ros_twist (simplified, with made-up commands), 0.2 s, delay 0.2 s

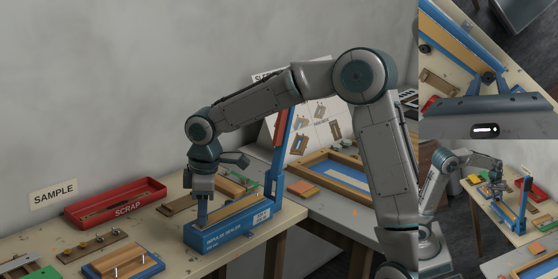R 527 123 81, 1 -1 -100, -80 60 -1, 33. Camera -312 742 727, 73 -55 -40, -59 -81 3

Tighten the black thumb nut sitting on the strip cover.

twist: {linear: {x: 0.001, y: -0.002, z: -0.002}, angular: {x: -0.01, y: 0.01, z: 2.02}}
gripper: {position: 0.033}
